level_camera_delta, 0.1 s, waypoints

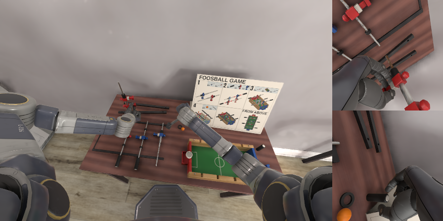R 118 645 445, 40 90 17, -39 0 92, 17, tips 15 25 124, 15 69 125, 6 43 75, -10 40 66, -22 39 60. L -194 555 451, 0 3 100, 7 -100 3, 8, tips 15 -35 123, 24 -59 125, 6 -57 124, -10 -41 59, -20 -38 54. Base. Head 0 53. Camera 701, 0 80 60, 100 0 0

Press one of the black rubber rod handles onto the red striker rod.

R500516500499500499501t500500500i500500500m500500500r500500500l500500500 L500500500500499499492t503478491i497513495m499510495r500501500l501499500 B500500500 E497499
